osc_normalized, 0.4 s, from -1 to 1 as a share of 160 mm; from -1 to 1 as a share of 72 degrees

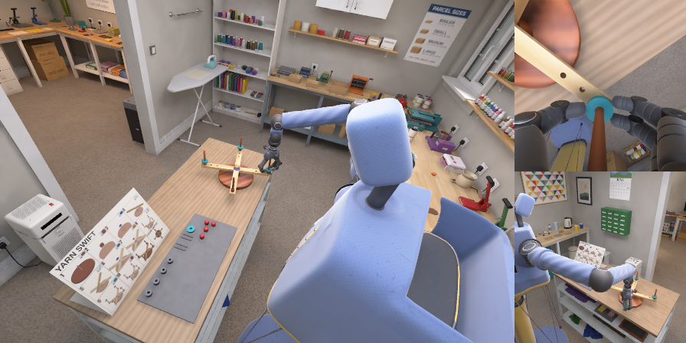R 647 -581 104, -1 0 -100, -35 -94 1, 36, tips 0 -32 159, 15 26 160, -15 27 160. Base. Camera 89 475 1093, 40 -65 -65, -78 -61 13

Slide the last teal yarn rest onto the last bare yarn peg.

[-0.001, -0.001, 0.162, 0.000, 0.000, 0.000, 0.39, 0.000, -0.009, -0.006, 0.000, 0.033, 0.000, 0.000, 0.027, 0.000, 0.000, 0.000, 0.000]
